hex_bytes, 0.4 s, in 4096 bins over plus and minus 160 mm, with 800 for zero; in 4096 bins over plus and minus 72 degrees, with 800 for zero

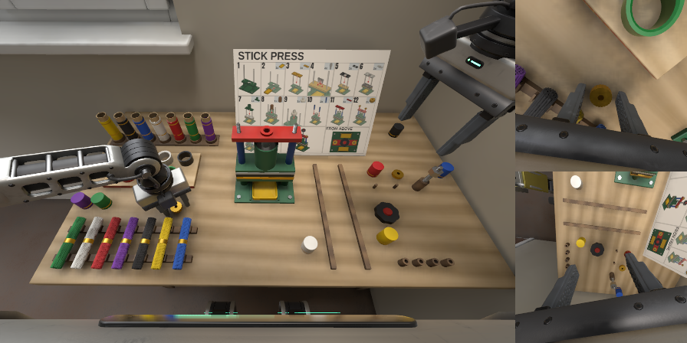R 261 226 238, 0 100 0, -34 0 94, 70. L -221 521 247, 0 100 0, 87 0 49, 45. Base. Head 0 55. Camera 536, 0 82 57, 100 0 0

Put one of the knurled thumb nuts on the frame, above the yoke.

8008008008008008005D67FF7FE80B800800800D52800800800800800
